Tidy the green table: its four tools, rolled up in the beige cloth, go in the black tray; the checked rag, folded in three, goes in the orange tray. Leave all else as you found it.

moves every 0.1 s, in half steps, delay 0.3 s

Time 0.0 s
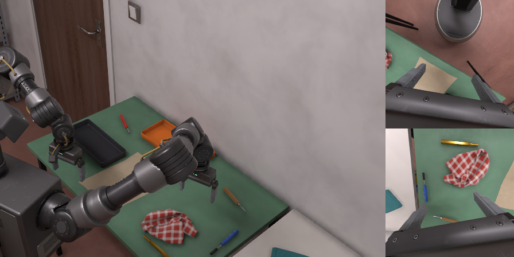C537 R514802550500600500412500547110e493712493 L398805573500600500411500546110e351713610

hold
R500496500 L500496500
R500486500e500488500 L500488500e500488500
R500474500e500474500 L498474500e500474500
R498460500e500460500 L498460500e500460500
R498450498e498452500 L498450500e498452498
R498442500e496448498 L500444500e496448498
R500448500e498452500 L500448500e498452498
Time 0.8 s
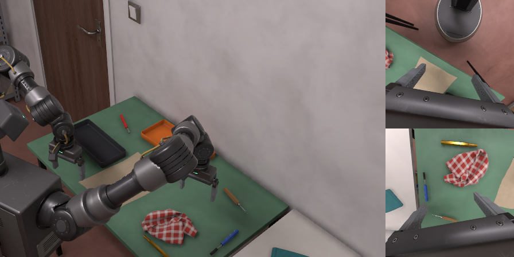C537 R514800551500600500412500547110e493710493 L398802573500600500411500546110e351711610

R500454500e500454500 L500452500e500454500
R500454500e500454500 L500452500e500454500
R500456500e500454500 L500456500e502454500
R500452500e500454500 L500454500e500454500
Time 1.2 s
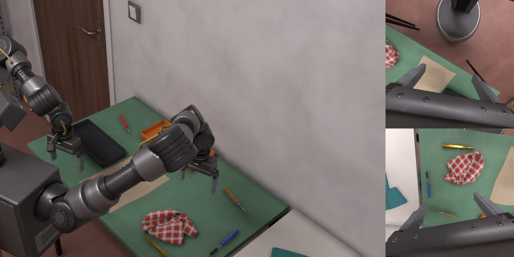C537 R514788550500600500412500547110e492698493 L398791573500600500411500546110e350699610

R500454500e500454500 L500454498e500454500
R500454500e500454500 L500454500e500454500
R500456500e502456500 L500458500e502456500
R500456500e502456500 L500456500e500456500
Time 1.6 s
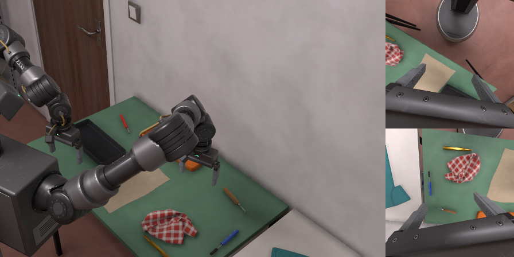C537 R514780550500600500412500547110e492691493 L398783573500600500411500546110e350692610

R498454500e500454500 L500454500e500454500
R498454500e500454500 L498454500e500454500
R498456500e502456500 L498458500e502456502
R500466500e504460502 L500466500e506460503
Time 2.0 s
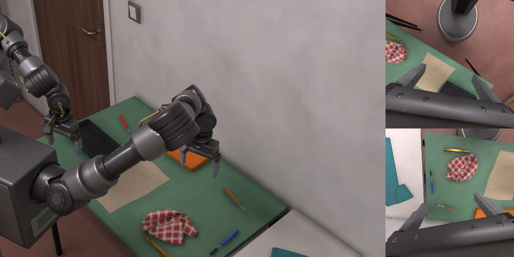C537 R514770550500600500412500547110e492680493 L398772573500600500411500546110e350681609

R500478500e504472502 L500478500e506474501
hold
hold
hold
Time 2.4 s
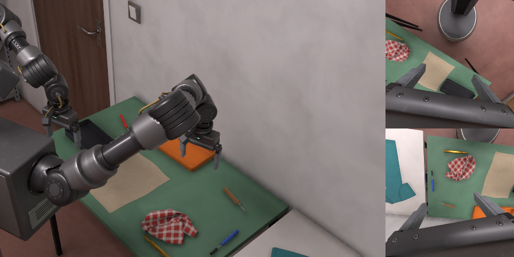C537 R513763550500600500412500547110e493673493 L398765573500600500411500546110e351674610

hold
hold
hold
R502500498
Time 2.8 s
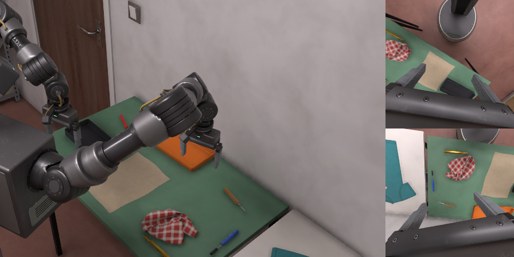C537 R514762551500600500412500547110e493672493 L398764573500600500411500546110e351673610

R503498494
R509498487502502502500
R516498480504506502500
R523498472506508501500
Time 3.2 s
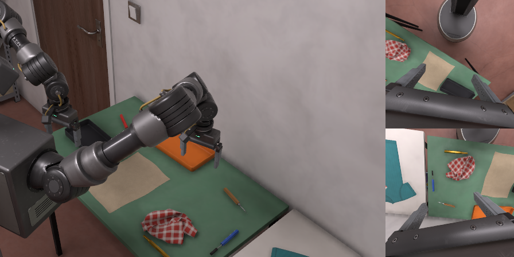C537 R514762550500600500412500547110e493672493 L398764573500600500411500546110e351673610

R528498463508508503500
R530502455511508505500
R531508451511510507500
R531514447513510507500
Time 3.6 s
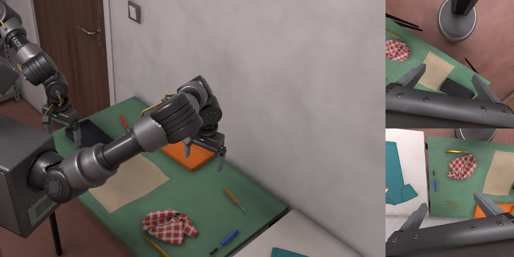C537 R518761545499600504414497550110e495674486 L398764573500600500411500546110e351673610

R530522443513510511500
R526534441515508513500
R519544446516508515500
R511556453518506516500
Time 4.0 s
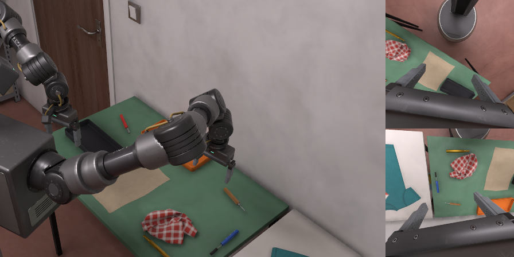C537 R524763536495599512417489555110e497679475 L398764573500600500411500546110e351673610

R502566464518504518500
R490578477520500520500
R477586492520494522500e520610456
R467592511522490522500e522620476
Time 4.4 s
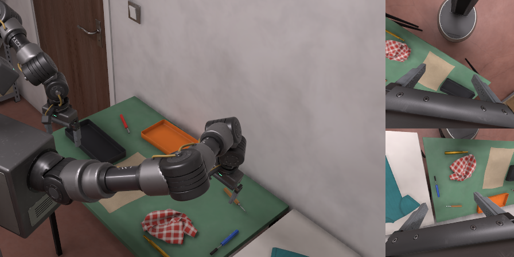C537 R527775525483595526422471556110e501697457 L398764573500600500411500546110e351673610

R455594533522484524500e524626498
R441594554522480524500e524628518
R427586576522474522500e526630538
R417574593522468518500e522620560
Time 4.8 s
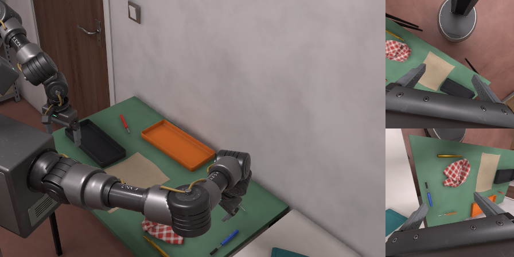C537 R521793526467586538425451545110e505720451 L398764573500600500411500546110e351673610

R406564608522462516500e520610584
R399550619521456514500e519590607
R394534623521452510500e516574625
R392520623520450504500e509556634
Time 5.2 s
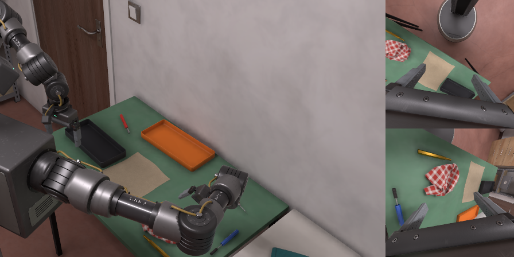C537 R505808543447574541426436521110e510744462 L398764573500600500411500546110e351673610

R393510617520450498500e506532638
R400504608517450492500e500512643
R417502599515452486500e494490639
R434504587510456481500e489472634
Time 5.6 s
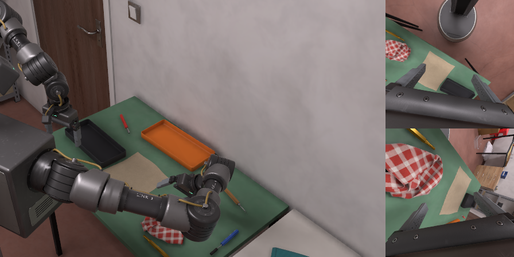C537 R484814567432566530428432486110e512756488 L398764573500600500411500546110e351673610

R459508572507462473500e488452618
R482512560505468469500e484444602
R501510550505472467500e483440590
R516508545505476465500e479440574
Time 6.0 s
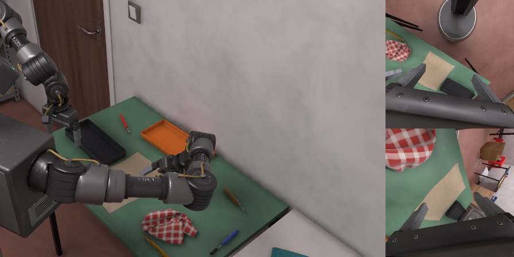C537 R471815584432571516429441461110e511754509 L398764573500600500411500546110e351673610

R528502539504478463500e481434568
R540496536504480461500e480428560
R547492531502482464500e479432552
R557486528502482464500e473436547
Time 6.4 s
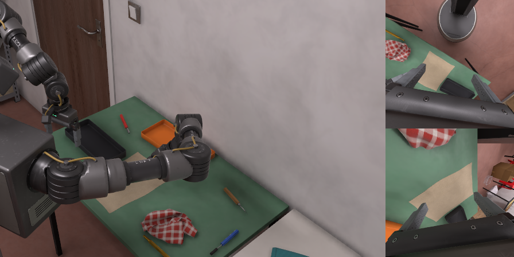C537 R473817595450586506427461444110e507739531 L398764573500600500411500546110e351673610

R562482522503484466500e475440537
R564476518501486468500e477442530
R564474514501486468500e476446526
R559472510499488472500e478454522
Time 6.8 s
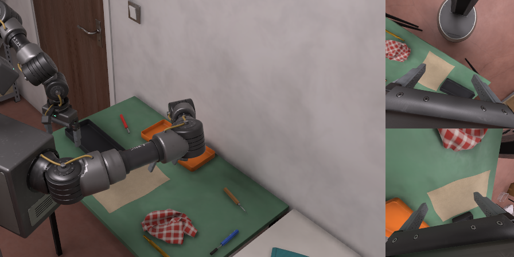C537 R482815600469595502427478435110e503729539 L398764573500600500411500546110e351673610

R555472509500490476500e482462518
R547474507500492478500e483468516
R539480504498494482500e487474509
R526484503499496488500
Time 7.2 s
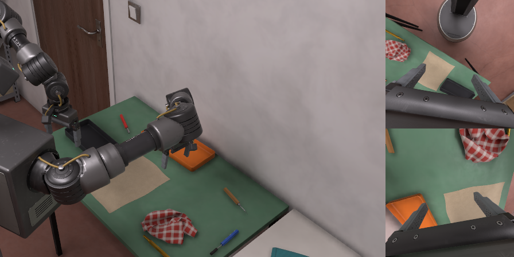C537 R495809602488599501430493429110e499719544 L398764573500600500411500546110e351673610

R516488502499498494500
R506494499500498496500
hold
hold
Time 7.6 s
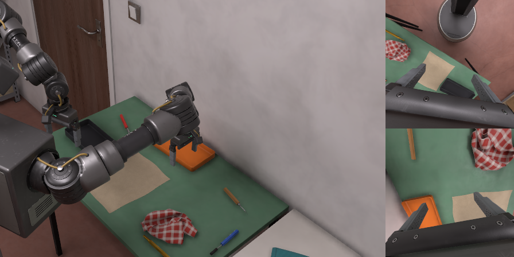C537 R502805604499600500433500426110e496713546 L398764573500600500411500546110e351673610

R500500500
hold
B503500497
B512500485
B524499467
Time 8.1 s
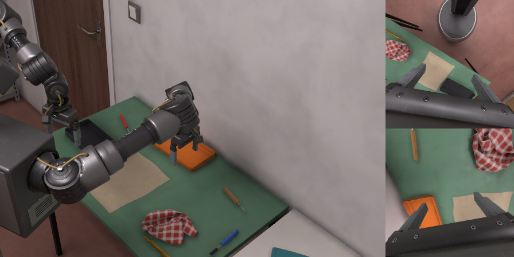C537 R502805603500600500433500426110e496713546 L398764573500600500411500546110e351673610

R506506501 L506502503 B536498451
R510508501 B545498441
R508506499500502502500 B549497437
B548497436
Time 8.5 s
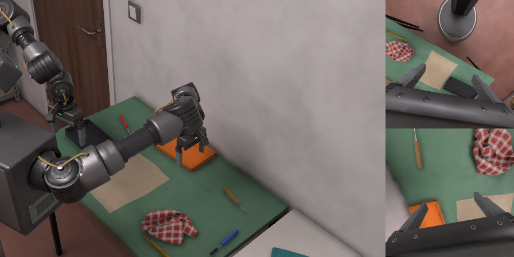C537 R514804597501600500427500432110e503713541 L407764577500600500416500554110e365673618

L498498496 B543498443
B534499457
R496496500 B521499472
hold
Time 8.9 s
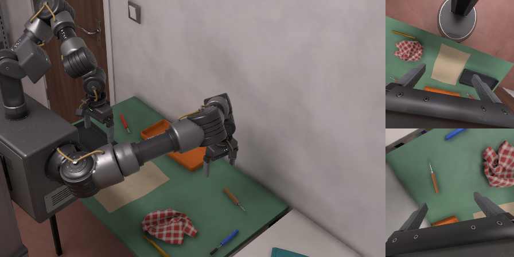C537 R538806586500600500416500445110e515713532 L429764583500600500426500567110e389673628

R492494503500498498500 L492498499
hold
R496496500
hold
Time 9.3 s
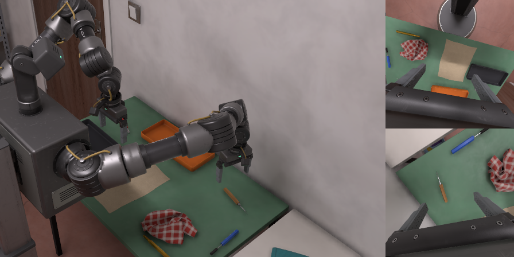C537 R547806580499600500413499451110e522713527 L438764584499600500430500572110e405673633

hold
hold
hold
L496498500
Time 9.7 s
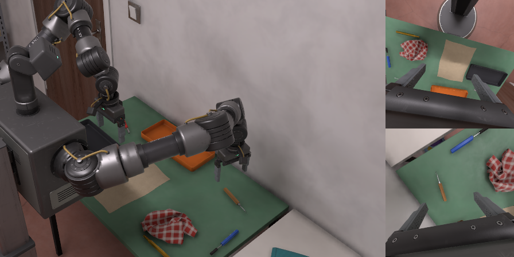C537 R546805580500600500413500450110e522713527 L437764584500600500430500572110e404673633

hold
hold
R521542512500500500460 L501524546500488500460
R541582524500500500460e495578551 L497548593500474500460
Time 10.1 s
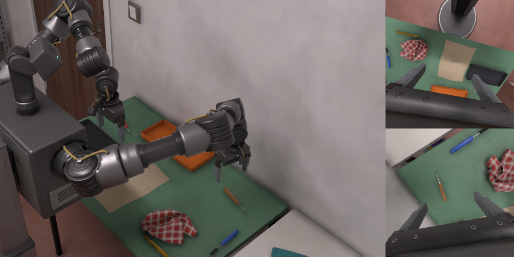C537 R545805580500600500413500450110e522713527 L437764584500600500430500572110e404673633

R552610533500502500460 L494564625500468500460
R550604537500502500460 L496562623500468500460
R534568523500500500460e477574555 L496540579500480500460
R515526507502500498469e490538521 L497514528500492500468
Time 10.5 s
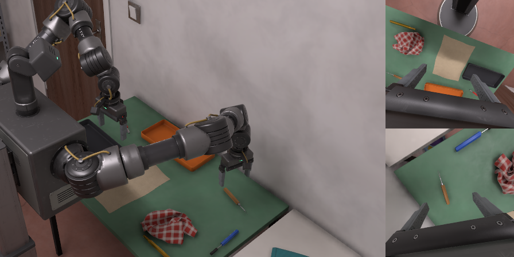C537 R552818583500600500413500451090e521725535 L437771598500600500421500562092e401679644

R502500496502500498500e500508500
hold
hold
hold
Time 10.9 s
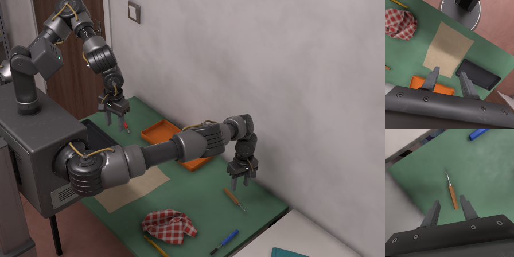C537 R556826587500600500413500451045e518735543 L436776609500600499416500554045e398683652

hold
hold
hold
hold
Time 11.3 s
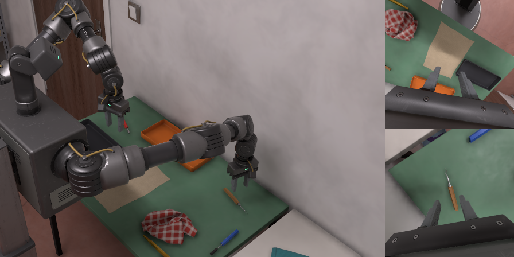C537 R556827586500600500413500451045e518734542 L436777608500600500416500555045e398683651

R493526513500498500488 L499524548500486500500
R486550523500494500500 L497550595500474500500
R483566528 L494566625500466500500
R485562528500494500500 L494564625500468498500
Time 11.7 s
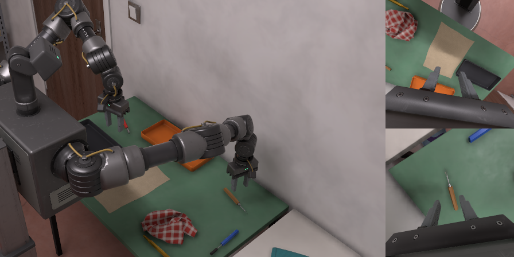C537 R556828586500600500413500451045e517735543 L436777610500600500415500552045e398684653

R489558515 L494562623500468500500e455548557
R496548504 L495556611502470500500
R500530498 L497536573502480500500
L499516530
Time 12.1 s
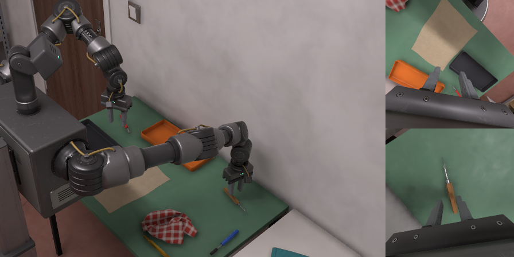C537 R553840591499600500415499447033e512746550 L435791635500600499405500532045e389695667

hold
hold
hold
hold
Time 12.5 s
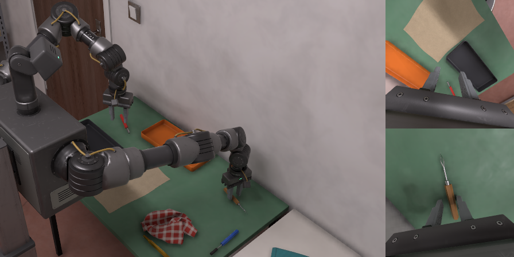C537 R553844591500600500415500447033e511749551 L435796645500600499403500523045e386699670

hold
R500504500
R500508500
R500512500
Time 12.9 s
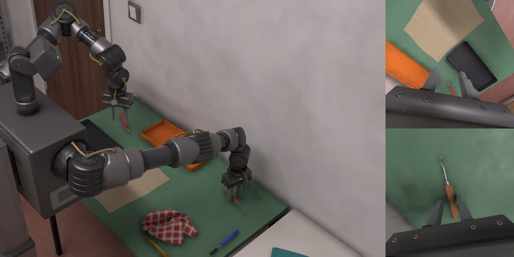C537 R553844591500600500415500447033e511749551 L435795644500600500403500523045e386699670

R500512500
R500512500
R500512500
R500512500
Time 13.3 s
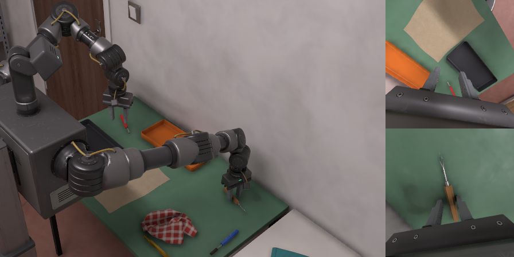C537 R553846591500600500415500447033e510751552 L435795644500600500403500524045e386699670

R500500500
hold
hold
hold
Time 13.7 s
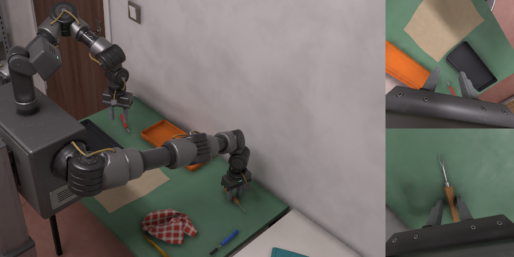C537 R553847591500600500415500447033e509752553 L435795644500600500403500524045e386699670

hold
hold
L499524546500488500500
R498498498500502498467 L497548593500474500500
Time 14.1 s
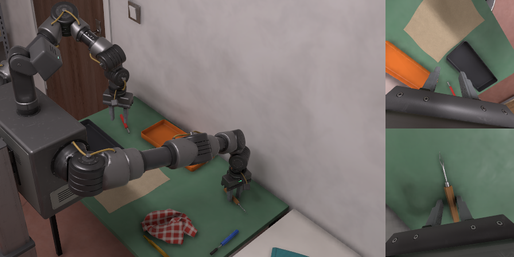C537 R553847591500600500415500447033e509752552 L435795644500600500403500524045e386699670

L494564623500466500500
L495566627500466500500
L494564623500468500500
L495558615502470500500
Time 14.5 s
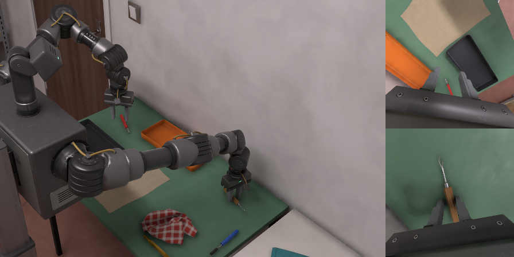C537 R553847591501600500414501448017e510751551 L435803659500600500400500510045e382706675

L497536575502480498500
L499516532
R500500500
L500498498502500500500
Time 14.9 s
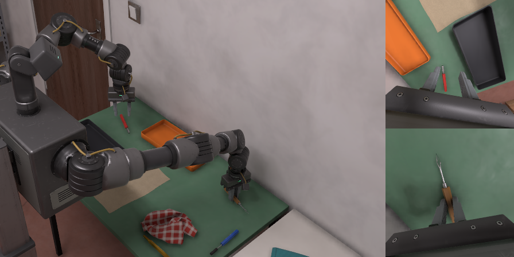C537 R553847591501600500415501448016e510751551 L434813679499600499400499491045e380714678

hold
R500486500 L500512524500494500500
R498462500 L499536570500482500500
R496434502 L497556607500470500500
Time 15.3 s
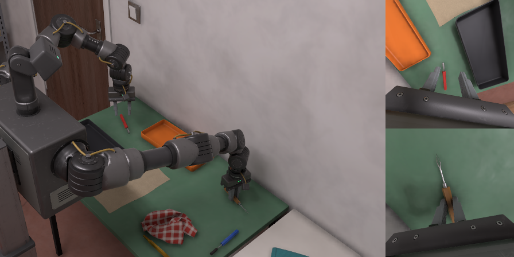C537 R553847591501600500415501448016e510751552 L434814680500600500401500490045e379715679

R490410505 L494564621500466500500
R467410513498498502500 L494552599500474500500
R430430527498496502500 L497526553502486500500
R395462541498494502500
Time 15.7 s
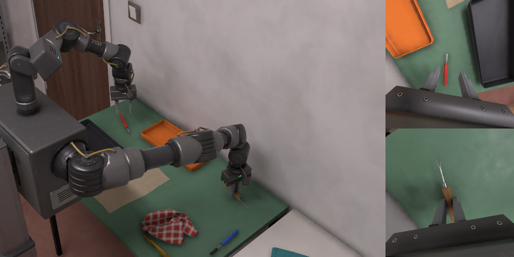C537 R552839591501600500415501448016e513745549 L434822695500600499403500476045e381721679

R378484546500494500500e497478506
R370498551500494500500e488490525
R369504555500492502500e480498538
R371504555500492502500
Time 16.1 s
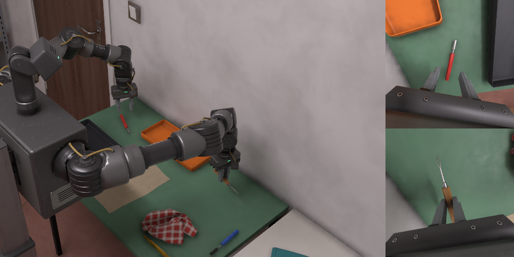C537 R535826599501600500416501445016e516733546 L433827704500600500405500467045e384728678

R371506553500492502500
R371504553500494500500
R371502553500494500500
R371502553500494500500
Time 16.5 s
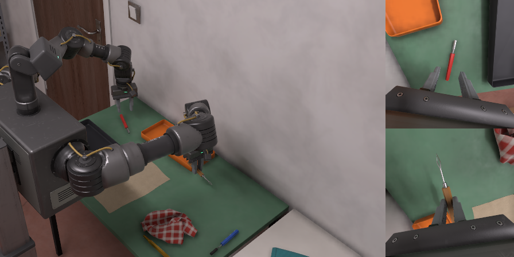C537 R512827608501600500419500442016e513733551 L433827705500600500405500467045e384728678

R369504553500492502500e435502571
R371506553500492502500e423488574
R373508553500492500500e413490575
R390522545500494500500
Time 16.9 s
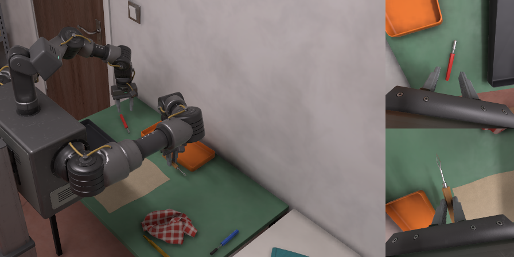C537 R483828620500600500422500438016e500735567 L433827705500600500405500467045e384728678

R421546532
R458564518
R484576506 L502500500
R500566500
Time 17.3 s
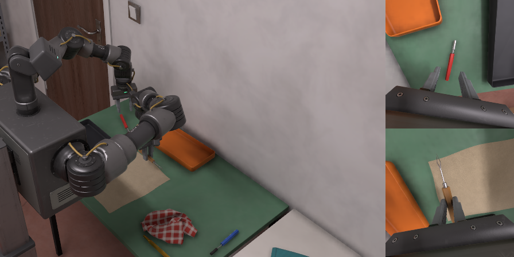C537 R462832629500600499425500434016e484737579 L433827705500600500405500467045e384728678

R500548500
R500526500500500500510
R500510500500500500506
hold
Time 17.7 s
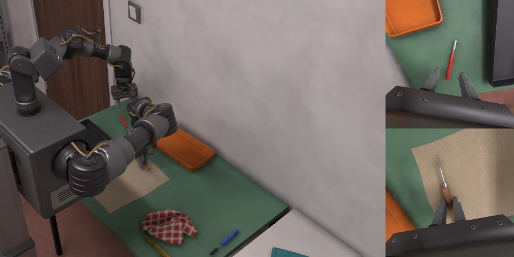C537 R460845630500600499424500434016e480745581 L433827705500600500405500467045e384728678

hold
hold
hold
hold
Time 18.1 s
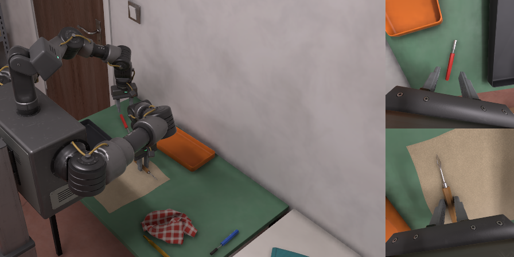C537 R460847630500600499425500434022e479748581 L433827705500600500405500467045e384728678

hold
R502468496 L495526509500498500488
R507436491 L490552517500496500500
R518408482 L486568519500496500500
R531408467500496500524 L492562517500496500500
R554428440500478500500 L495558511
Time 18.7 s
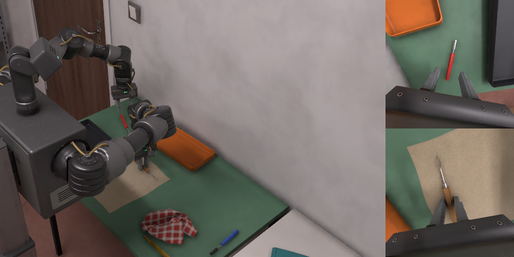C537 R460845630500600499425500434022e480747581 L433828705500600500406500467045e384729678

R576458416500458500500 L500550502
R589484403498446500500 L500540498
R591494401498444500500 L500528500502500498467
R589500401498446500500 L500516500
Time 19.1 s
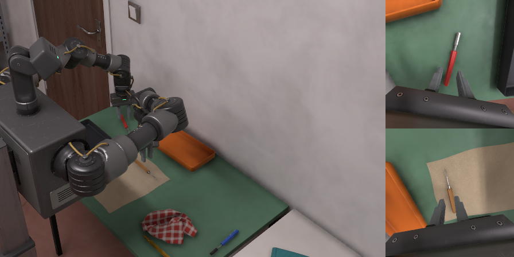C537 R468827622501600500431501428037e496733570 L431842709499600499407499464033e388742676

R587500403500448500500e569476405
R590500399500446500500 L500500500500500500500
R585500405500450500500
R554500438498466500500
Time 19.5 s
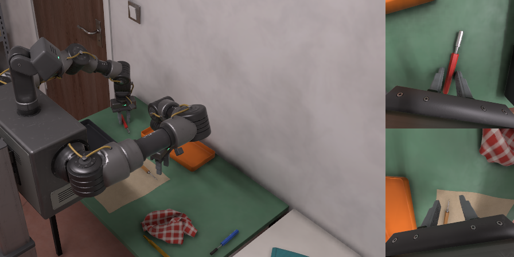C537 R483826605501600500458501409046e509729557 L431847708500600500407500464020e388745676

R522500476498486500500
hold
hold
hold
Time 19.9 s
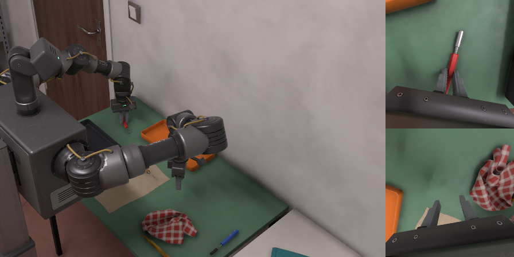C537 R499826586500600501491501400046e519726538 L431847708500600500407500464013e388745675

R536500460500480500500 L502474498
R571500423500458500500 L502446496
R593500400500448500500e535482392 L501416492
R590498399500446500500e528480393 L504404480
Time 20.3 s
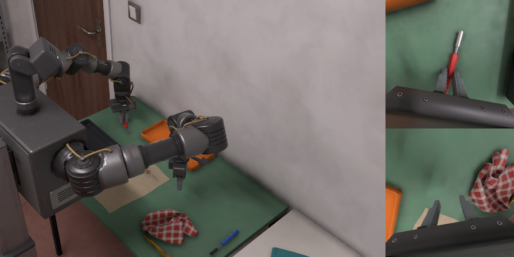C537 R499826587500600500491500400046e519726538 L431847709500600500407500464013e388745675

R589498401500446500500e523498389 L515418448500494500500
R587500403500446500500e517508390 L523448411498488500500
R589500403500446500500e511516390 L533478384498486502500
R591500403500446500500e504514399 L538494372498484502500
